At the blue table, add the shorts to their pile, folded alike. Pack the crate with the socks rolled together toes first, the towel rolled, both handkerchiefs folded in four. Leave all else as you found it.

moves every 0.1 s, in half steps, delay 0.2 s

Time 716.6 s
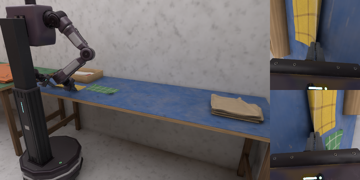C521 R368639630521569569528428564002e415553580 L309640656534569563472572436002e237561657

R498502499
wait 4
R498502499500500500510 L498502499500500500509
R498502499500500500509e497500487 Le492500491
R500502497
hold
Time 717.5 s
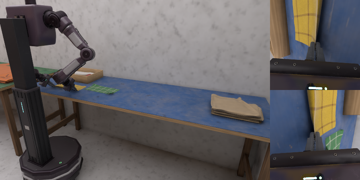C521 R368640630521570569528428564002e415553579 L309640656534569563472572436002e237561657

hold
hold
hold
hold
R496500492 L496500492
R493500486e496500483 L493500484e490502484
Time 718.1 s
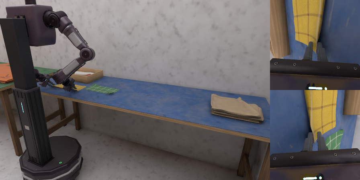C521 R368640630521570569528428564011e415553578 L309640656534570563472572436011e236561656

R491498482497500500500e495500478 L492498481497500500500e485500480
R493498484e498498480 L491498482e486498483
R494496485496500502500e500496482 L493496486497500500500e486498486
R495494488495500503503e504492483 L495494488496500502503e486496489
R495490491495500503500e507490482 L495492488495500503500e484494492
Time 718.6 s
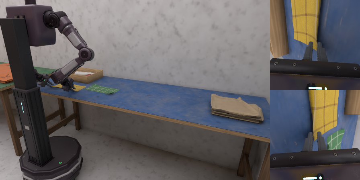C521 R366639626521571568528429565011e415553574 L307639652534571562472571435011e233561652

R495490491493500502500e507490485 L496490489492500504500e484492494
R497494495
L498500499
hold
hold
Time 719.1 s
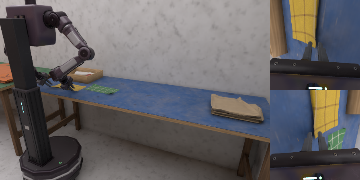C521 R365636624520574564529433568014e416551571 L306637649533574558470567432014e230559651

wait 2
R498496499 L500496500
R498484499e501480498 L500482500e498482499
R501468498e501462498 L500468500e500464497
R501460498e501454498 L498460499e500456500
R498460499e501456498 L498460499e500458500
